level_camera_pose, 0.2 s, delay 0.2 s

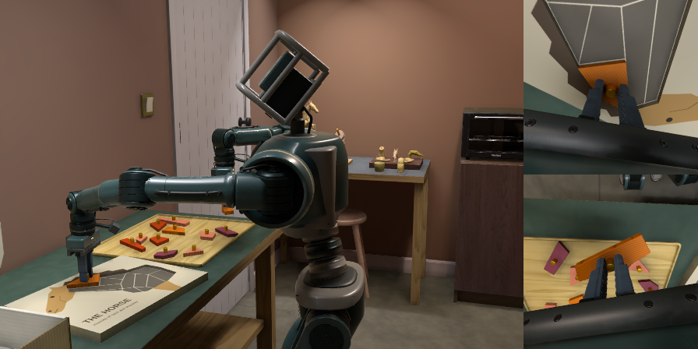R -121 454 1825, 1 100 0, -8 0 -100, 12. L -493 576 1514, -1 100 0, -13 0 -99, 22. Base. Camera 616, 0 20 98, 100 2 0
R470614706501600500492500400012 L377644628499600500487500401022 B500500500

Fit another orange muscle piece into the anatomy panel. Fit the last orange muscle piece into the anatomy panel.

R465615701501600500492500400000 L377637628499600500487500401022
